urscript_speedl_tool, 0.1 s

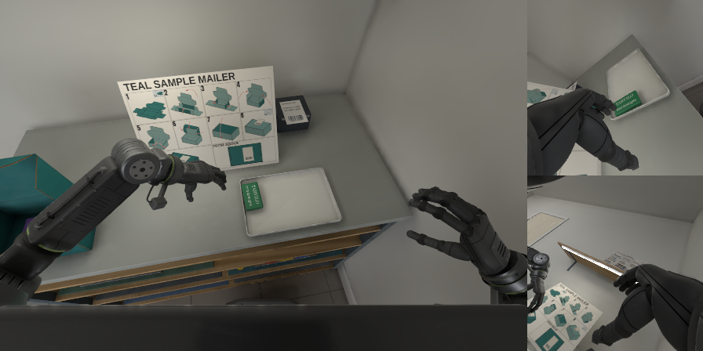R 252 362 145, -67 43 61, -28 -90 33, 71, tips 12 -3 104, 18 80 105, 3 81 105, -11 81 102, -23 81 89. L -146 525 285, 0 100 -1, -90 -1 -44, 74, tips 12 4 104, 18 -83 105, 3 -83 105, -11 -83 102, -23 -83 88. Base. Head 0 57. Camera 646, 0 84 54, 100 0 0

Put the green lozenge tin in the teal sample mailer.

speedl(in_tool([0.000, 0.000, 0.000, 0.00, 0.00, 0.00]), a=5) # right
rq_move(31) # right
set_thumb([0.000, 0.000, 0.000]) # right
set_index([0.000, 0.000, 0.000]) # right
set_middle([0.000, 0.000, 0.000]) # right
set_ring([0.000, 0.000, 0.000]) # right
set_little([0.000, 0.000, 0.000]) # right
speedl(in_tool([-0.036, -0.233, 0.054, 0.00, 0.00, 0.39]), a=5) # left
rq_move(22) # left
set_thumb([0.000, 0.000, 0.000]) # left
set_index([0.000, 0.000, 0.000]) # left
set_middle([0.000, 0.000, 0.000]) # left
set_ring([0.000, 0.000, 0.000]) # left
set_little([0.000, 0.000, 0.000]) # left
set_base([0.000, 0.000, 0.00])
set_head([0.00, 0.00])
